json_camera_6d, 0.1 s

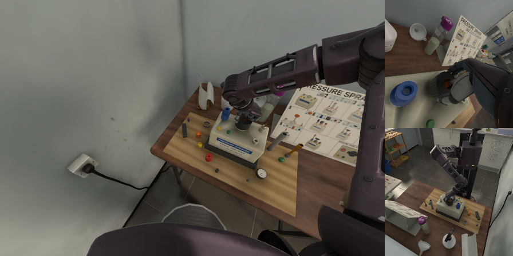R 212 -35 537, 0 60 80, 97 -19 14, 53, tips 13 7 105, 20 72 105, 5 73 105, -9 35 48, -18 35 43. Base. Camera 611, 0 -60 -80
{"arm": {"position": [0.212, -0.035, 0.537], "rotation": [-0.234, -0.781, 0.579, 0.972, -0.190, 0.137], "gripper": 0.053, "thumb": [0.013, 0.007, 0.105], "index": [0.020, 0.072, 0.105], "middle": [0.005, 0.073, 0.105], "ring": [-0.009, 0.035, 0.048], "little": [-0.018, 0.035, 0.043]}, "base": [0.000, 0.000, 0.000]}

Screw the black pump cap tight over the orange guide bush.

{"arm": {"position": [0.212, -0.035, 0.537], "rotation": [0.187, -0.788, 0.586, 0.982, 0.148, -0.113], "gripper": 0.038, "thumb": [0.015, 0.024, 0.103], "index": [0.019, 0.063, 0.105], "middle": [0.005, 0.063, 0.104], "ring": [-0.008, 0.035, 0.048], "little": [-0.018, 0.035, 0.043]}, "base": [0.000, 0.000, 0.000]}
